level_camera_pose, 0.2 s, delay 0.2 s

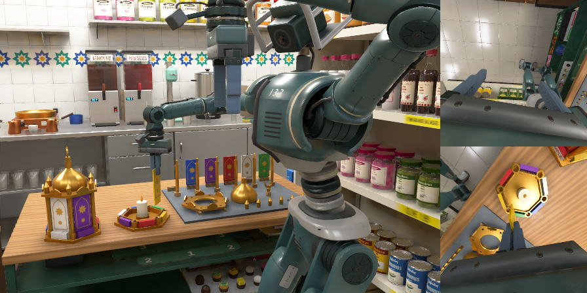R -235 359 1396, 0 100 0, -97 0 23, 3. L 10 54 669, 0 100 0, -17 0 99, 110. Base. Camera 538, 0 19 98, 100 1 0
R441590599500600500403500523003 L502513417500600500483500599110 B500500500

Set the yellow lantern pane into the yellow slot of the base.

R445592589501600499401501515000
